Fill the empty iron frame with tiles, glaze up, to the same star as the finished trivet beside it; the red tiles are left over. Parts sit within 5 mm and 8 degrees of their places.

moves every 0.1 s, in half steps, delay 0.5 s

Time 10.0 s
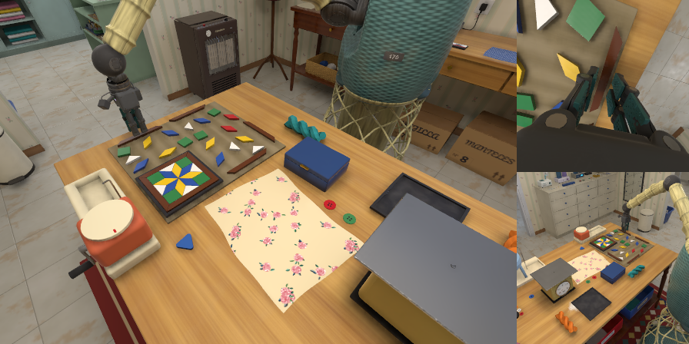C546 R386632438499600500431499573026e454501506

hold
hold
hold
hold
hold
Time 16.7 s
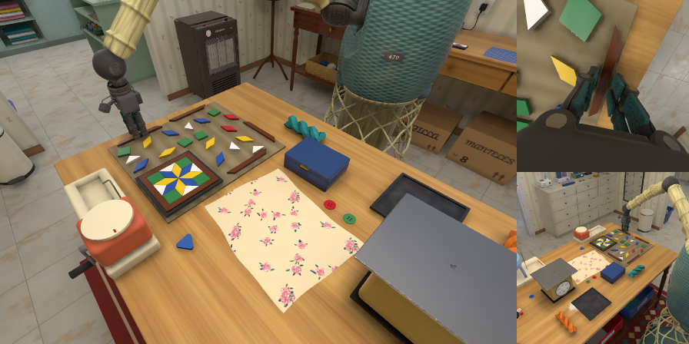C546 R385636439499600500433499574026e454503504

hold
hold
hold
R501498498500500500494
hold
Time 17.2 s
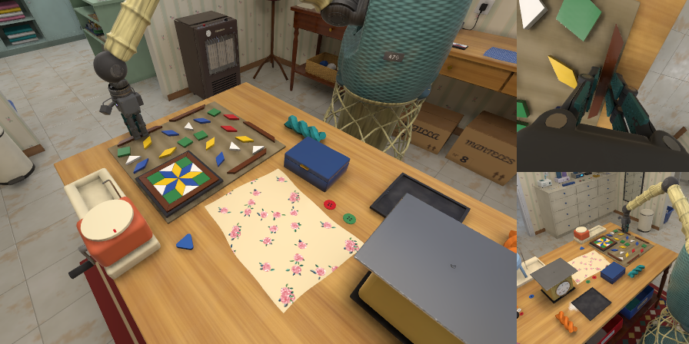C546 R385637439499600500433500574017e453504504

R502498501
hold
hold
hold
R500498500
R500500500
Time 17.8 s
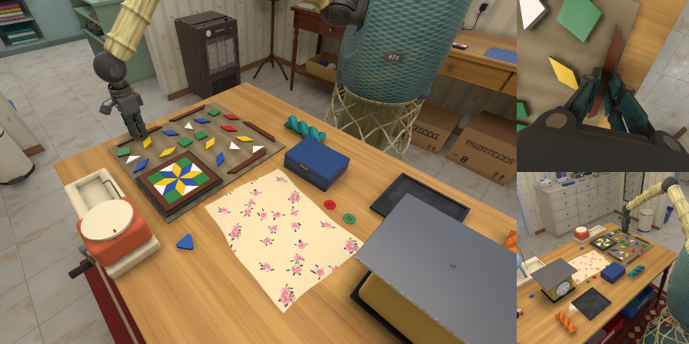C546 R385637439500600500433500574017e453504504

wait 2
R500488500
R503476500500498500500e503488512
R518466496500496500500e508476513
R539462491500494500500e516464509
R560450482502488501500e527448507
R582442475502484501500
R599444473500482500500
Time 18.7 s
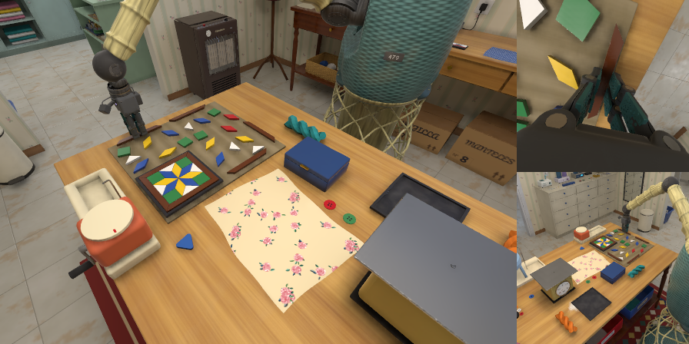C546 R385636439500600500432500574017e453504504

R608456470500480500500
R612472468501478498500e528460495
R611484466501478498500e523470492
R608494470501478498500e525472486
R605498470500480497500e527474480
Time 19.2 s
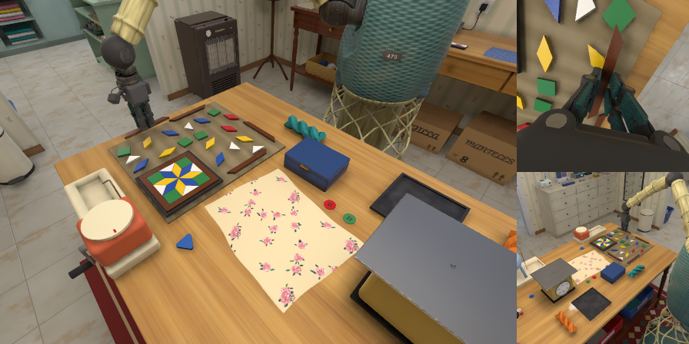C546 R399624435499600500425499566017e459491506

R603502473500480497500e526474477
R607500471500478500500e529474474
R612496468500478500500
R612496468501480498500
R609498468501480498500
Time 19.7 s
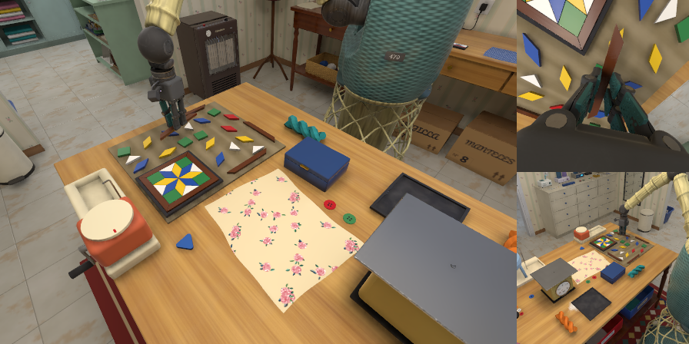C546 R430618426498600500413499550017e470478503

R607500468498478499500e534480463
R608500470498478499500e533484465
R610498471500480497500
R609498468501480498500
R608500467500478500500
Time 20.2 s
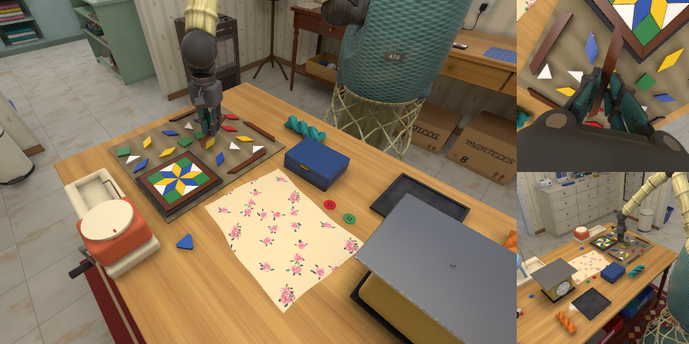C546 R460618417499600500405499531017e479470494

R609500468500478500500e541490453
R609498468500480497500e539492456
R607496468500480497500e544492456
R607496468501478498500e546492457
R609494468500478500500e549494456
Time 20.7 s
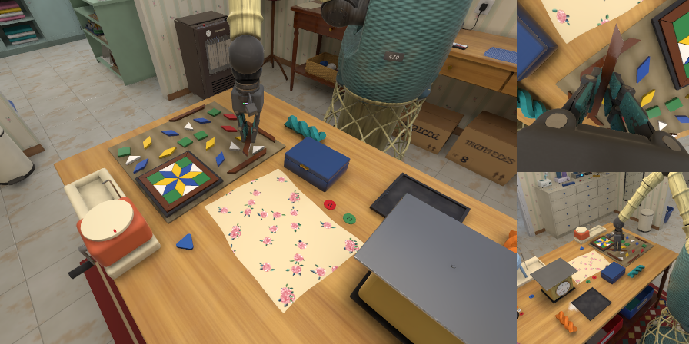C546 R487618409499600500401499513017e491464481

R609494468498480499500
R608494467500480497500
R608496467500480497500
R608498467498478499500
R608498467500478500500e552506456
